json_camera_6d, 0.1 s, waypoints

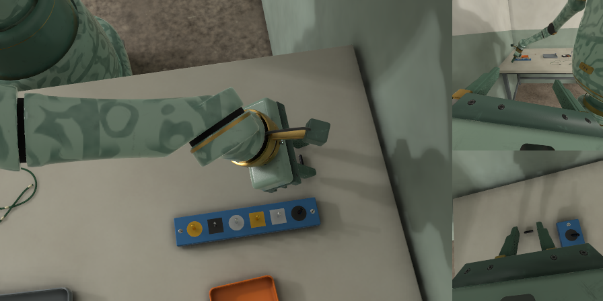R 112 10 665, 59 17 79, 16 93 -32, 36. L -190 -648 671, 20 95 -24, -95 25 21, 110. Camera 658, -2 -32 -95
{"right": {"position": [0.112, 0.010, 0.665], "rotation": [0.793, -0.315, -0.521, 0.159, 0.934, -0.321], "gripper": 0.036}, "left": {"position": [-0.190, -0.648, 0.671], "rotation": [-0.257, -0.185, -0.949, -0.945, 0.253, 0.206], "gripper": 0.110}}

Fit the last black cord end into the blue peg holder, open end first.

{"right": {"position": [0.112, 0.007, 0.660], "rotation": [0.795, -0.314, -0.519, 0.160, 0.934, -0.320], "gripper": 0.036}, "left": {"position": [-0.191, -0.649, 0.671], "rotation": [-0.257, -0.185, -0.948, -0.945, 0.253, 0.207], "gripper": 0.110}}
